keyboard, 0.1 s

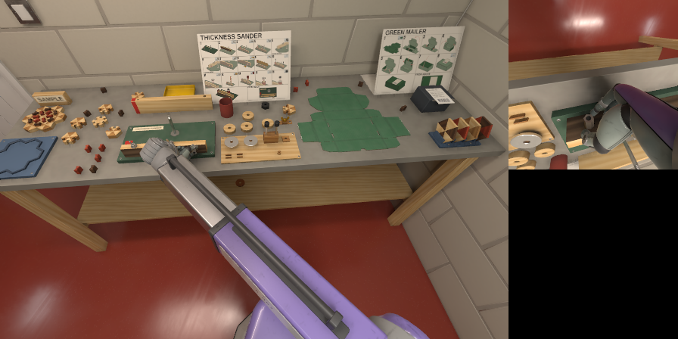R -236 682 606, 48 32 81, -51 86 -4, 14, tips 15 24 122, 15 70 123, 6 37 86, -9 31 78, -18 32 70. Base. Camera 729, 0 80 61, 100 0 0

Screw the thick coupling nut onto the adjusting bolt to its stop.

> l1
